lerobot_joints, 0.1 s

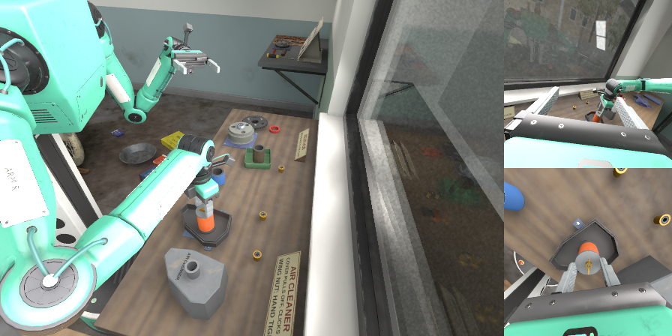R joints 41 55 -64 123 -121 90 29, 427 -251 836, -1 0 -100, 55 -84 0, 46. L joints 5 17 1 140 -103 67 -19, 449 105 1118, 44 -90 -7, -89 -44 14, 110. Torso joints 672. Camera 478 -768 1414, 13 75 -64, 99 -15 2
{"right_j1.pos": 40.9, "right_j2.pos": 55.2, "right_j3.pos": -64.5, "right_j4.pos": 123.3, "right_j5.pos": -120.7, "right_j6.pos": 90.5, "right_j7.pos": 28.6, "right_grip.pos": 41, "left_j1.pos": 5.3, "left_j2.pos": 17.1, "left_j3.pos": 0.7, "left_j4.pos": 139.6, "left_j5.pos": -103.5, "left_j6.pos": 67.0, "left_j7.pos": -19.4, "left_grip.pos": 100, "t1.pos": 672.0}

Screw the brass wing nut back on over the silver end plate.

{"right_j1.pos": 43.8, "right_j2.pos": 55.8, "right_j3.pos": -67.9, "right_j4.pos": 123.2, "right_j5.pos": -119.7, "right_j6.pos": 88.9, "right_j7.pos": 3.3, "right_grip.pos": 41, "left_j1.pos": 5.3, "left_j2.pos": 17.1, "left_j3.pos": 0.7, "left_j4.pos": 139.6, "left_j5.pos": -103.5, "left_j6.pos": 67.0, "left_j7.pos": -19.4, "left_grip.pos": 100, "t1.pos": 671.9}
